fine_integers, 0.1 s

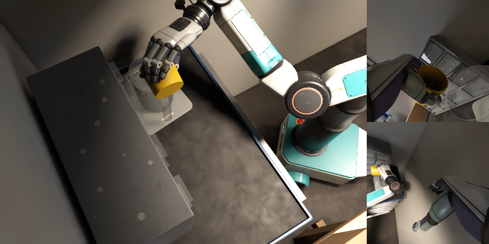R 443 84 1525, 0 0 -100, 100 0 0, 93, tips 15 -10 122, 21 103 119, 4 105 123, -13 105 119, -28 101 98. L 647 385 1191, 11 67 -73, -47 -61 -63, 71, tips 16 -1 123, 21 -88 123, 4 -85 123, -12 -83 119, -28 -81 106. Camera 480 755 1819, 11 -39 -92, -96 -27 -1
44345,8423,152527,-22216,-22211,6,9310,1482,-972,12204,2128,10338,11906,393,10506,12291,-1256,10536,11947,-2838,10149,9843,64673,38518,119059,-23089,6406,969,7077,1622,-55,12303,2111,-8800,12290,408,-8464,12341,-1196,-8276,11916,-2781,-8096,10630

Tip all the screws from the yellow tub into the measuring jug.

44317,8428,152536,-22215,-22210,2,9310,1481,-970,12204,2128,10337,11907,393,10506,12291,-1256,10535,11947,-2838,10148,9843,65076,38020,118902,-22128,6745,2536,5631,1522,-2761,12001,2085,-7445,12370,428,-7372,12220,-1162,-7911,11882,-2779,-8100,10629
